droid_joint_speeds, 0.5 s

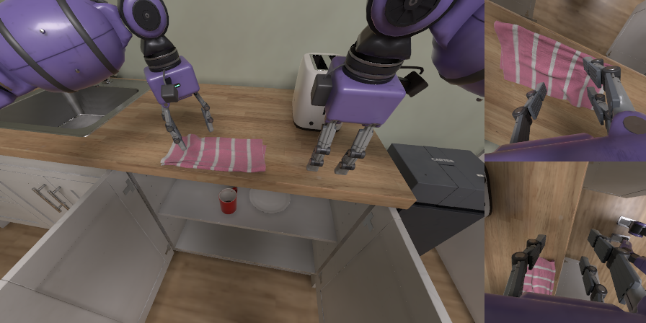R joints 115 71 -56 121 95 -100 -13, 532 -105 1038, 20 0 -98, -98 1 -20, 70. L joints 98 80 -46 105 97 -95 86, 597 208 1006, 10 -15 -98, -57 80 -18, 72. Torso joints 353. Camera 206 14 1283, 72 12 -68, 17 -99 0

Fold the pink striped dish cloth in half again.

[0.00, 0.00, 0.00, -0.01, 0.00, 0.00, -0.01, 0.45, 0.19, -0.32, -0.18, -0.28, -0.11, -0.24, -0.68, 0.44, 0.000]
